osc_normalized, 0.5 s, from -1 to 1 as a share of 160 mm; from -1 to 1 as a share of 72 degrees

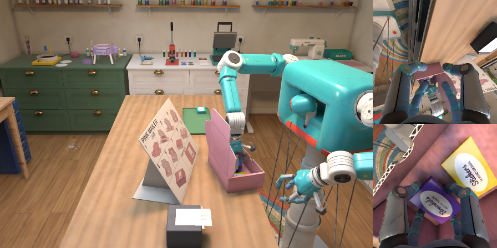R 408 -42 28, -1 -1 -100, 100 1 -1, 80, tips 0 -43 125, 34 0 125, 0 50 125, -36 0 128. L 385 331 148, 32 -56 -77, 73 66 -17, 44, tips 0 29 123, 29 0 123, 0 -29 123, -29 0 123. Base. Camera 907 1010 773, -24 -87 -43, -97 26 1

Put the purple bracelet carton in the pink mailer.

[0.004, 0.003, -0.060, 0.000, 0.000, 0.000, -0.03, 0.000, 0.000, 0.000, 0.000, 0.000, 0.000, 0.000, 0.000, 0.000, 0.000, 0.000, 0.000, 0.000, 0.000, 0.000, 0.000, 0.000, 0.000, 0.30, 0.000, 0.000, 0.000, 0.000, 0.000, 0.000, 0.000, 0.000, 0.000, 0.000, 0.000, 0.000, 0.000, 0.000, 0.000]
